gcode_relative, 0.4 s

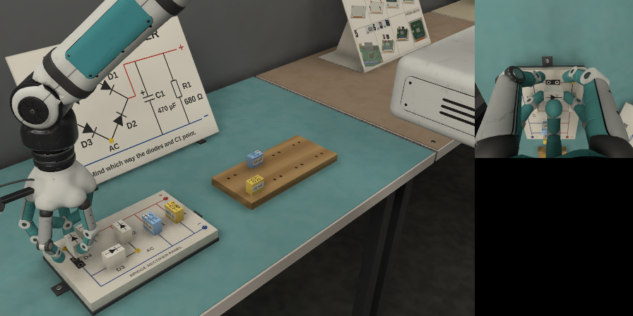R 526 507 76, -1 2 -100, 58 -81 -3, 38, tips 0 -37 146, 35 -11 147, 13 19 148, 12 -17 93, -23 -8 148. Camera -124 735 632, 62 -58 -53, -67 -74 1

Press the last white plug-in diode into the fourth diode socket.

G91 G1 X-1.6 Y1.5 Z-1.8 A-0.1 B0.1 C0.5 S23.3
